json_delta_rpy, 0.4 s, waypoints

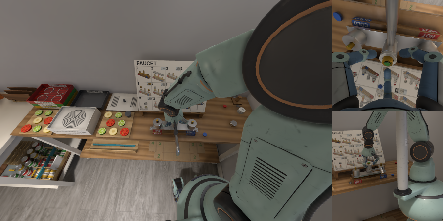R 360 114 120, 23 -17 -96, 53 85 -3, 55, tips 0 -35 136, 32 19 137, -30 17 136. Base. Camera 42 202 689, 56 -7 -82, -12 -99 0

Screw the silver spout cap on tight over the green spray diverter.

{"arm": {"position": {"x": -0.8, "y": 0.3, "z": 10.0}, "thumb": {"thumb_x": 0.0, "thumb_y": -0.6, "thumb_z": 0.2}, "index": {"index_x": -1.6, "index_y": -0.6, "index_z": -0.5}, "middle": {"middle_x": -0.2, "middle_y": 0.0, "middle_z": 0.1}}, "base": {"forward": -0.1, "left": -0.1, "turn_left": 0.0}}
